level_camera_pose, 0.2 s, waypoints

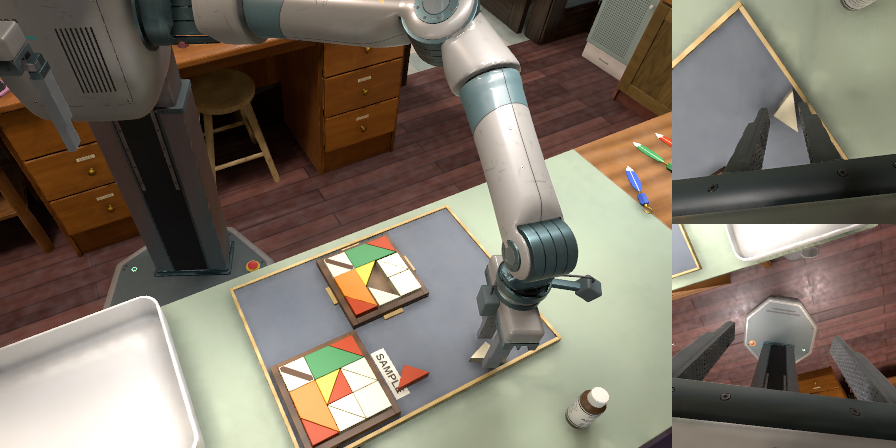R -443 457 546, 0 100 0, -100 0 -4, 128. L 249 740 372, 0 100 0, -1 0 -100, 39. Base. Camera 776, 0 76 65, 100 0 0
R389614386500600500400500496128 L562685343500600500499500400039 B500500500

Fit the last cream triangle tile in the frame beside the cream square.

L562685343500600500499500400023
